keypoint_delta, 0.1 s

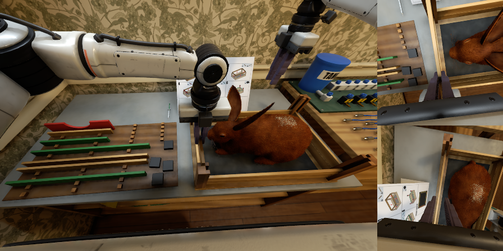R 344 273 480, 0 100 0, 5 0 -100, 26. L 38 370 246, 0 100 0, 100 0 5, 9. Base. Head -3 50. Camera 1340, 0 76 64, 100 0 0

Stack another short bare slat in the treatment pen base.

R500500500500500500500500500 L500536500491500499509500500 B500500500 E500499
